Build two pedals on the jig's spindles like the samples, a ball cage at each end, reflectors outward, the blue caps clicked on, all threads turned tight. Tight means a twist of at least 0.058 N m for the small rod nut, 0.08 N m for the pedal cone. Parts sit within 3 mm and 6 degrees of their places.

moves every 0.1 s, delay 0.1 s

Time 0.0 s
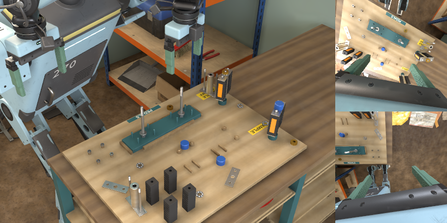C539 R426646460500600500438500422110e349600455 L511659501500600499562501578110e524618575

hold
B500501499
B501505498
B503509495
B504514492
B505519490
B506523488
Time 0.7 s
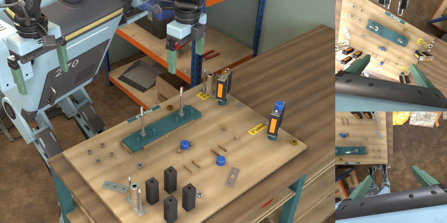C539 R427646461500600500437500423110e351600457 L513659501500600499563500577110e527618576

B507527486
B508530485
B510532483
B510534482
B510536481
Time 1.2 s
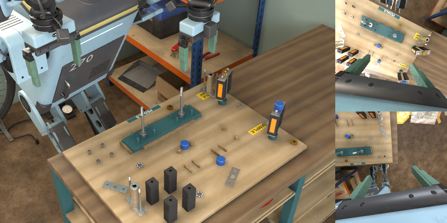C539 R434646469500600500433500426110e357600469 L522659504500600499567501574110e540618578

B510538480
B511538479
B511537480
B511536481
B510535482
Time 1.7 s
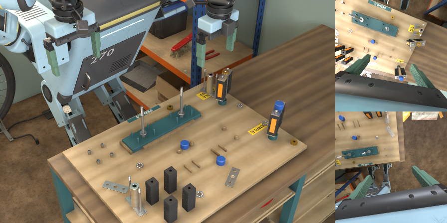C539 R444646479500600500427500431110e368600484 L535659508500600499573501569110e557618580

B509533483
B508531484
B508528485
B507524487
B506520489
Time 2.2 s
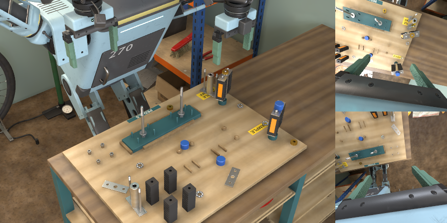C539 R454646487500600500423500436110e377600497 L546659510500600499577501564110e573618580

B504516491
B503512494
B502507496
hold
hold
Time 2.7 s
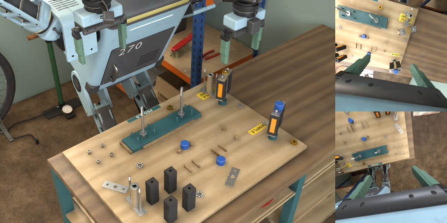C539 R458646490500600500421500438110e382600503 L551659510500600499579501562110e580618580

hold
hold
hold
hold
hold
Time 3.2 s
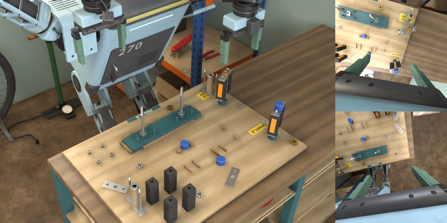C539 R458646490500600500421500438110e382600503 L550659510500600499579501562110e580618580

L501509504502499502460
L504521510505498504460
L508538519508496506460
L510551526511494509460e522527511
L511558530512494511460e524532514
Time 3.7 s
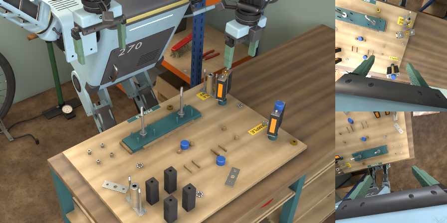C539 R458646490500600500421500438110e382600503 L552668514494600506577500564080e584624581

L511560531513494512467e523536514
L510559529512494512500e521538515
L509558527511494511500e517536514
L508552522509495509500
L506543516507496507500
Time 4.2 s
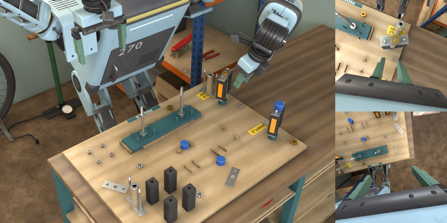C539 R458646490500600500421500438110e382600503 L557700530472593525569501573033e596642589

L503530508504498504500
L501519503
L500509501
L500502500500500500500
hold
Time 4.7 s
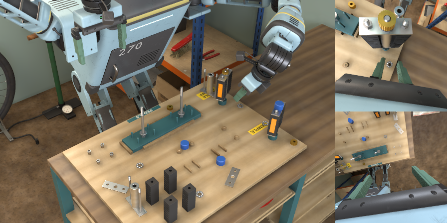C539 R458646490500600500421500438110e382600503 L559715534465589530566500575033e598652590

hold
L501507500
L501513500
L500517500
L500516499e499504497
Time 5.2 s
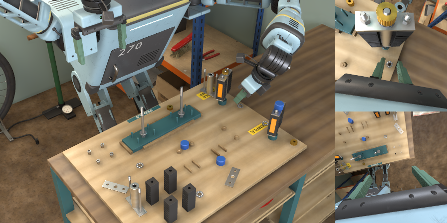C539 R458646490500600500421500438110e382600503 L559717534465588531566500575033e598653590

L500512500
L500507500
L500504500
hold
hold
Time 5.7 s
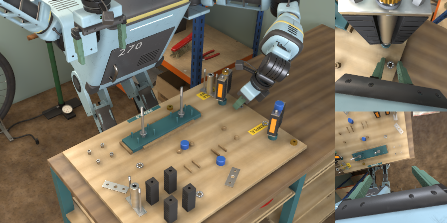C539 R458646490500600500421500438110e382600503 L559723534465588531566500575033e598655589

L500500500500499500495
hold
L500500500500500500495
hold
L500500500500500500495
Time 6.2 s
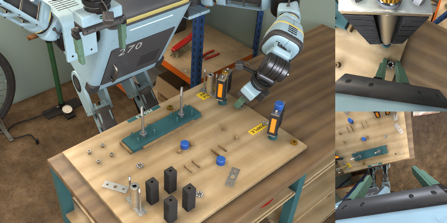C539 R458646490500600500421500438110e382600503 L559723534465588530565500576023e598655589

hold
L500500500500500500495
hold
L500500500500500500495
L500500500500500500504
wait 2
L500492500
L498482500
L494465498500501500500
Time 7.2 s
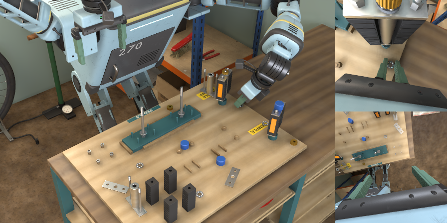C539 R458646490500600500421500438110e382600503 L559720534465588530565500576020e598655589

L490452497500503500500
Re499500500 L486444495500504500500e493471494
L480444493500504500500e490470491
L468453489500506500500e484474480
L456468486501509500500
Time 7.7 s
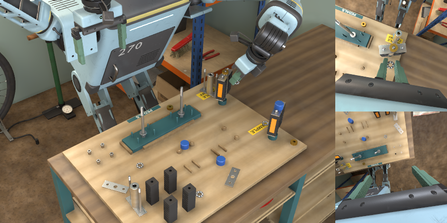C539 R458646490500600500421500438110e382600503 L551694531467589532570501572020e595642587

L447478482501511500500
L445485481500511500500
L445489482500511500500e465490462
L448491483499510500500
L454496485499509501500
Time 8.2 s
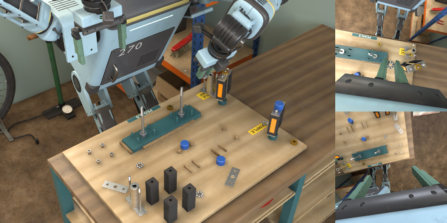C539 R458646490500600500421500438110e382600503 L523684522474589539583499556020e580635568

L464501488500507501500
L478506492500504500500
L490507496500502500500
L497505499
L500502500
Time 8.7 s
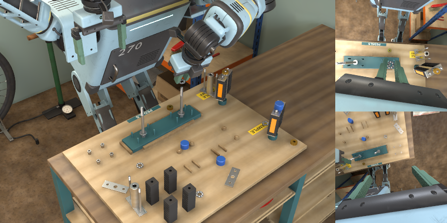C539 R458646490500600500421500438110e382600503 L510686517478589541588500548020e568636557

hold
hold
L500506499
L500512499
L500513500
L500510500499500500500e501502500
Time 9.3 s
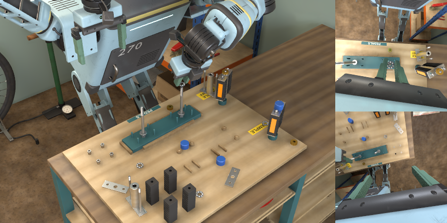C539 R458646490500600500421500438110e382600503 L510688517477588541587500548020e568638556

L500506500e501499501
hold
hold
hold
L501507500
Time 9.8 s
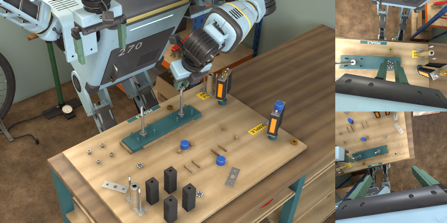C539 R458646490500600500421500438110e382600503 L510691517477589540587500548020e568638557

L500515500
L500526500
L500534500
L500538500e500517496
L500537500
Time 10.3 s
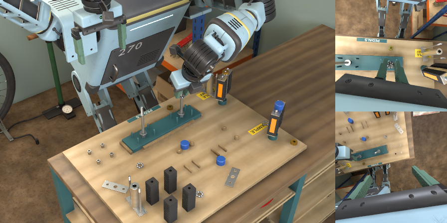C539 R458646490500600500421500438110e382600503 L510702517477589540587500548020e569644555

L500529499
L499520500
L500510500
L500506500
hold
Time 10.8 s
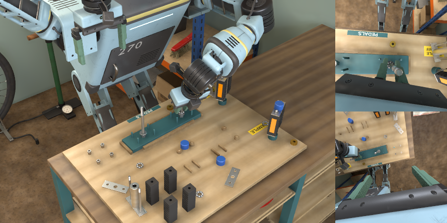C539 R458646490500600500421500438110e382599503 L510715517478589540588500548019e569651554

hold
hold
L500502500500500500511
hold
hold
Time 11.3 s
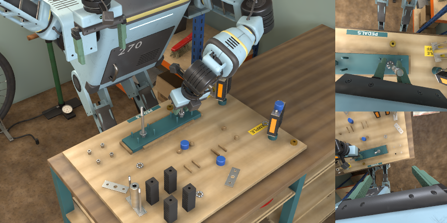C539 R458646490500600500421500438110e382599503 L510716517478589540587500548030e569651554

hold
L500498500
L500490500
L500480500
L501463500500501500503
Re500501500 L503449500500503500500e498472504
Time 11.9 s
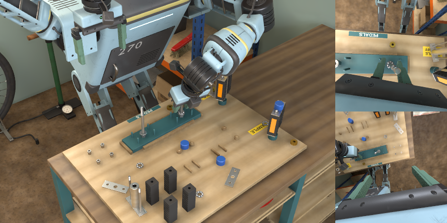C539 R458646490500600500421500438110e382599503 L510712517477589540588500548030e569649555

L507440500500506500500e495467504
L512443501500512500500e493471503
L526465501500527500500e493484500
L541491500501543500500
L550509498501550499500
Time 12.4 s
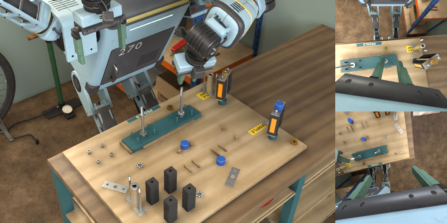C539 R458646490500600500421500438110e382600503 L516685517487589543596501528033e567636557

L552515496501552499500e505508501
L551518496500553499500e506493506
L549518495500552499500e506475514
L549517494500552499500e505465519
L550517494501552500500e513475523
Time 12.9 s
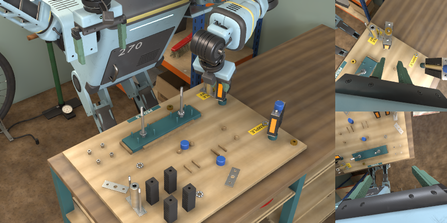C539 R458646490500600500421500438110e382600503 L542692516528589536579499439033e569633559

L549517493500552500500e525492527
L548518492500553500500e536509531
L545520491500553500500e539514536
L542523492500551500500e537515540
L533527494500542499500e529515534
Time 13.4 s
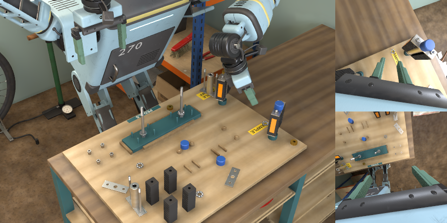C539 R458646490500600500421500438110e382600503 L568701512546589497495499400033e583630575

L524528496500530499500
L513524497500517500500
L505517499500507500500
L501508499
L500502500
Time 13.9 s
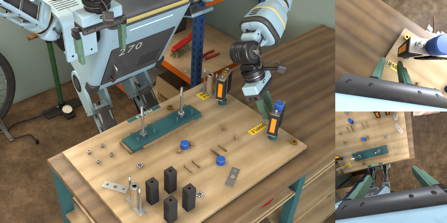C539 R458646490500600500421500438110e382600503 L579714510540588476449500414033e593638585

L500500500
hold
L500501500
L500505500
L500511500500501500500
L500516500
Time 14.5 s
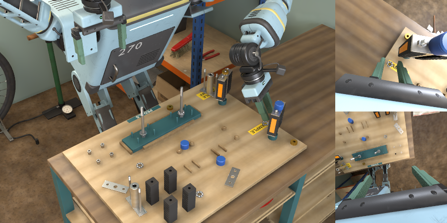C539 R458646490500600500421500438110e382600503 L579716510541588476449500414033e593639585

L500516500500500501500
L500512500
L500508500
L500504500
hold
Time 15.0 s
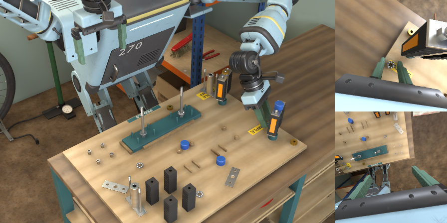C539 R458646490500600500421500438110e382600503 L579722510540588476448499414033e593643584

L500500500500500500495
hold
L500500500500500500495
hold
L500500499500500500495
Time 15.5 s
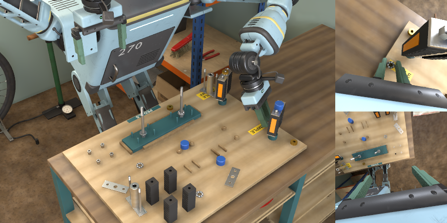C539 R458646490500600500421500438110e382600503 L579723510540588476449500414025e593643584

hold
L500500500500500500495
hold
L500500500500500500495
L501500500500500500504
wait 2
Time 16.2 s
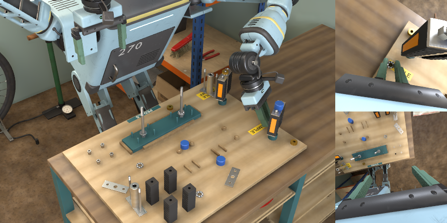C539 R458646490500600500421500438110e382600503 L579723510540588476448500414020e593643583

hold
L496493499500502500500
L490485498500505500500
L474478494500513500500
L458476491500521500500e491481494
L446475488500527500500
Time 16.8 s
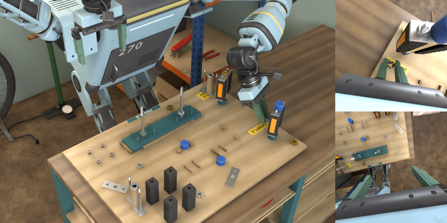C539 R458646490500600500421500438110e382600503 L574717509537588472441500419020e593640584

L442477487500530500500
L440478487500531500500
L440478487500531500500
L438478488500531501500e483488484
L439478488500530501500e483489484
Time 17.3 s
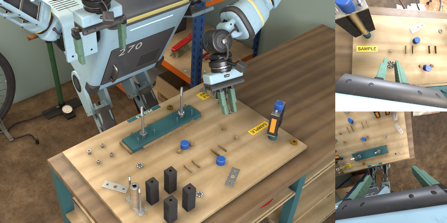C539 R458646490500600500421500438110e382600503 L544704502518588456408500462020e586632577

L439478488500530500500e481491482
L439478489500531500500e480494481
L440478489499531500500e480497481
L440478490499530501500e479500480
L441480491500529501500e475503477
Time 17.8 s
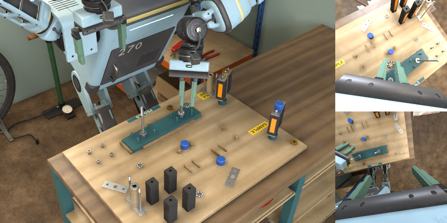C539 R458646490500600500421500438110e382600503 L511692496492588453402501518020e575628567

L445482491500528500500e476506478
L452487493500525500500e477509479
L462493495500520500500e482509484
L475500496500513500500e487509488
L487505498500507500500e494506494
